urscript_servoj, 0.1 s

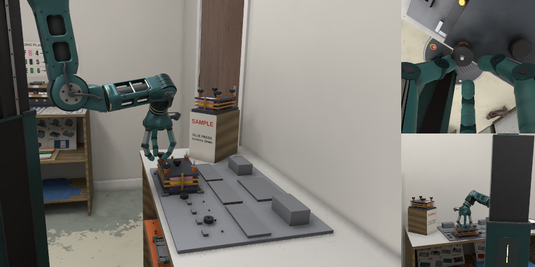R joints -41 -1 99 39 -90 104, 263 256 99, 0 0 -100, 50 -86 0, 31, tips 0 -24 152, 20 11 152, -21 12 153. Torso joints 832. Base. Camera 567 -718 425, -16 96 -24, 98 17 3
servoj([-0.7210, -0.0145, 1.7343, 0.6877, -1.5628, 1.8171])
rq_move(201)
set_thumb([0.000, -0.024, 0.152])
set_index([0.020, 0.011, 0.152])
set_middle([-0.021, 0.012, 0.153])
set_torso([0.832])
set_base([0.000, 0.000, 0.0000])

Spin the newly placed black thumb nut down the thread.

servoj([-0.7412, 0.0352, 1.6780, 0.6808, -1.5435, 1.8269])
rq_move(200)
set_index([0.020, 0.012, 0.152])
set_base([0.000, 0.000, -0.0001])
